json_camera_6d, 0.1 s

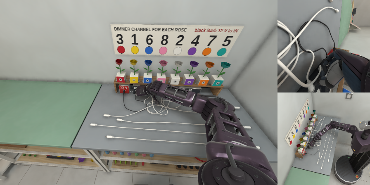R 27 5 733, 16 1 99, -98 13 16, 9, tips 14 24 90, 14 55 92, 6 37 62, -8 34 55, -18 32 49. Base. Camera 542, 0 -73 -68
{"arm": {"position": [0.027, 0.005, 0.733], "rotation": [0.124, 0.992, -0.032, -0.979, 0.128, 0.159], "gripper": 0.009, "thumb": [0.014, 0.024, 0.090], "index": [0.014, 0.055, 0.092], "middle": [0.006, 0.037, 0.062], "ring": [-0.008, 0.034, 0.055], "little": [-0.018, 0.032, 0.049]}, "base": [0.000, 0.000, 0.000]}

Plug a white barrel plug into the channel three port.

{"arm": {"position": [0.042, 0.018, 0.688], "rotation": [0.038, 0.999, -0.022, -0.971, 0.042, 0.235], "gripper": 0.010, "thumb": [0.014, 0.024, 0.090], "index": [0.014, 0.054, 0.092], "middle": [0.006, 0.037, 0.062], "ring": [-0.008, 0.033, 0.056], "little": [-0.018, 0.032, 0.050]}, "base": [0.000, 0.000, 0.000]}
